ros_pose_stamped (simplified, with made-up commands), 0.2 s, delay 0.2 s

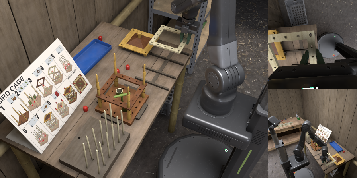R 320 -282 96, 0 0 -100, -100 0 0, 23. Base. Camera 10 929 1081, 30 -60 -75, -89 -45 0
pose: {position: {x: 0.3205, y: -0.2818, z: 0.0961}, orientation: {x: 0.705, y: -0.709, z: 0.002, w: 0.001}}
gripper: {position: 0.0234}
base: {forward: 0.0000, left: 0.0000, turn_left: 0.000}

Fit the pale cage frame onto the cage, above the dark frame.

pose: {position: {x: 0.3482, y: -0.2118, z: 0.1606}, orientation: {x: 0.705, y: -0.709, z: 0.000, w: -0.001}}
gripper: {position: 0.0010}
base: {forward: 0.0000, left: -0.0001, turn_left: 0.000}
